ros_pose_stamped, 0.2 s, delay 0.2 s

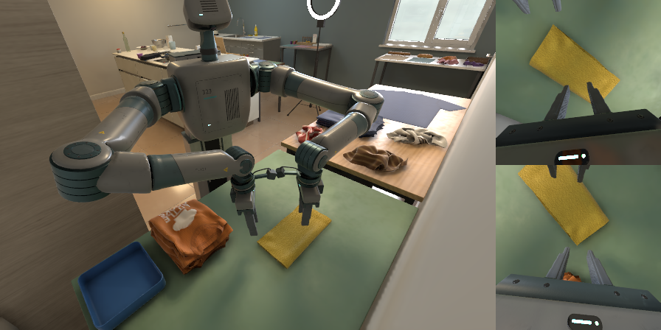R 499 -91 100, 9 11 -99, 83 -56 2, 44. L 554 77 100, -5 7 -100, -85 52 8, 44. Base. Camera 936 -346 699, -72 40 -57, 51 86 -4
right_pose: {position: {x: 0.4991, y: -0.0912, z: 0.1005}, orientation: {x: -0.880, y: -0.470, z: -0.067, w: 0.027}}
right_gripper: {position: 0.0438}
left_pose: {position: {x: 0.5543, y: 0.0770, z: 0.0997}, orientation: {x: 0.490, y: -0.871, z: -0.042, w: 0.003}}
left_gripper: {position: 0.0438}
base: {forward: 0.0000, left: 0.0000, turn_left: 0.000}

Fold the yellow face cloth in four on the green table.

right_pose: {position: {x: 0.5056, y: -0.0859, z: 0.0959}, orientation: {x: -0.932, y: -0.355, z: -0.054, w: 0.048}}
left_pose: {position: {x: 0.5836, y: 0.0226, z: 0.0949}, orientation: {x: 0.374, y: -0.926, z: -0.056, w: 0.017}}
base: {forward: 0.0000, left: -0.0001, turn_left: 0.000}
